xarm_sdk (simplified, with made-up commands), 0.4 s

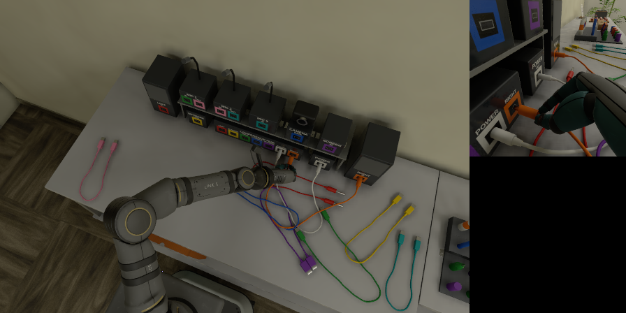R 600 -140 35, 71 0 -71, -1 -100 0, 0, tips 12 32 104, 14 46 106, 6 37 57. Base. Camera 157 -150 1000, 39 17 -91, 37 -93 -1
arm.set_servo_cartesian([600.2, -140.1, 35.4, -179.8, -45.0, -0.5])
arm.set_gripper_position(0)
arm.move_thumb(11.9, 32.4, 104.1)
arm.move_index(13.6, 45.6, 105.8)
arm.move_middle(5.6, 37.0, 57.5)
base.move(0.0, 0.0, 0.0)

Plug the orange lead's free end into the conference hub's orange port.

arm.set_servo_cartesian([611.9, -136.7, 35.1, -179.8, -45.1, -0.4])
arm.move_thumb(12.9, 38.3, 102.3)
arm.move_index(14.7, 38.1, 103.3)
arm.move_middle(5.5, 37.0, 55.9)
base.move(-0.2, 0.0, 0.0)
